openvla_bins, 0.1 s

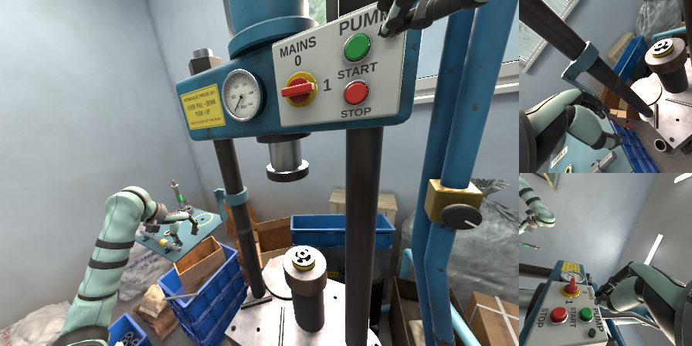R 112 -128 143, -2 -11 99, -92 -38 -6, 0, tips 12 33 104, 18 40 105, 4 40 105. L -231 205 553, 17 93 34, -52 37 -77, 40, tips 13 -13 105, 17 -65 105, 3 -65 106. Base. Head 43 10. Camera 1311, -16 -93 -34

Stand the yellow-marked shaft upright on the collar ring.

128 128 128 128 128 128 0 128 128 128 128 128 128 128 128 128 109 130 136 128 128 128 126 128 128 128 128 128 128 128 128 128 128 128 128 128 128
